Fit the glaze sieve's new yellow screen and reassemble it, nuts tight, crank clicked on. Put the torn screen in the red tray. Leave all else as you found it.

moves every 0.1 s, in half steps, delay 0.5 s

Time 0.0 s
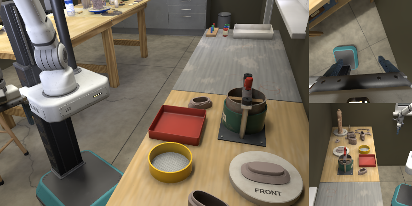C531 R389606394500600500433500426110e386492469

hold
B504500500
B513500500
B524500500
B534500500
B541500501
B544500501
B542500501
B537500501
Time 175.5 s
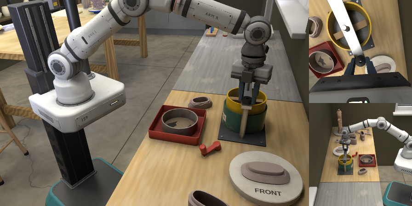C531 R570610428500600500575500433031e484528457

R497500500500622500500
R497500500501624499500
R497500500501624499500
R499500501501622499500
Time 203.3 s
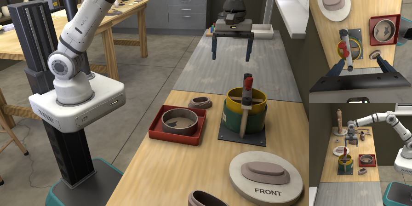C531 R561583454500600500405500532100e470509471

hold
hold
hold
hold
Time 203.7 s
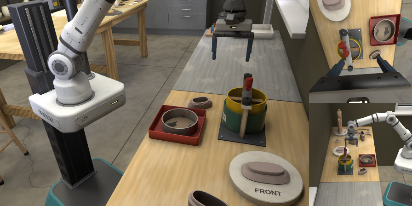C531 R561583454500600500405500532100e470509471

hold
hold
hold
hold
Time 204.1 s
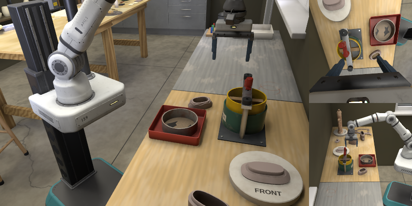C531 R561583454500600500405500532100e470509471

done
